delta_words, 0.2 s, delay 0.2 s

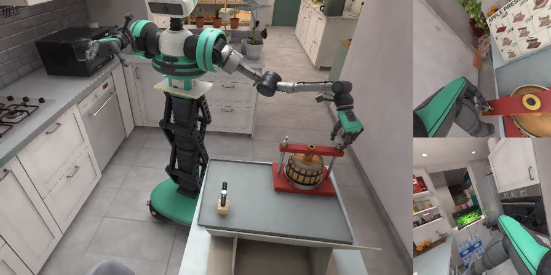R -349 310 880, 34 44 -84, -81 -32 -49, 96, tips 15 -12 123, 21 106 124, 4 106 125, -13 107 122, -28 104 102. L 520 602 769, -1 100 0, -24 0 97, 37, tips 13 -1 124, 15 -61 126, 7 -45 63, -10 -43 56, -21 -41 51. Base. Camera 826, 0 59 81, 100 0 0

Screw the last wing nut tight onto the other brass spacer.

R right 0t500500500i500500500 L left 5 up 1 ccw 1 open 1t500501500i500502499m500500500r500500500l500500500 B500500500
